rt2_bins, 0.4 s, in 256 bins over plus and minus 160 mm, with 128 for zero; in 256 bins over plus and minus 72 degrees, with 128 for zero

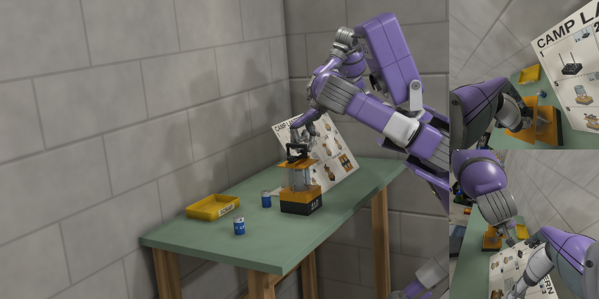R 302 -301 351, 0 0 -100, 94 34 0, 96, tips 15 -12 123, 21 106 124, 4 106 125, -13 107 122. L 415 -155 200, 0 17 -99, -100 -1 0, 10, tips 16 -30 124, 15 -64 125, 6 -44 67, -10 -41 58. Base. Camera 593 1596 643, 5 -97 -23, -99 -3 -11

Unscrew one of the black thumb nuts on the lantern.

0 128 128 128 128 128 128 0 128 128 128 128 128 128 128 128 128 128 128 128 128 128 128 128 128 126 224 127 140 131 126 115 132 128 128 129 128 129 129 128 128 128
